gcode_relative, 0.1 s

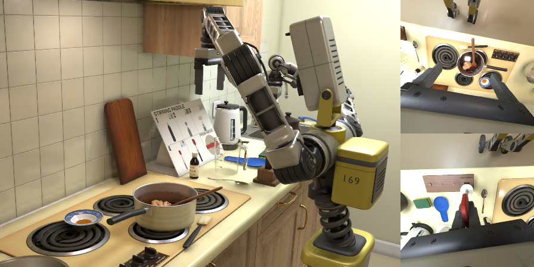R 393 -383 285, 0 0 -100, -26 97 0, 8. L 368 142 453, 0 0 -100, 0 100 0, 110. Base. Camera -375 1341 673, 52 -81 -25, -83 -55 4

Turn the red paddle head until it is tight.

T1 G91 G1 X0.0 Y0.1 Z-1.2 A0.0 B0.0 C-5.7 S0.0
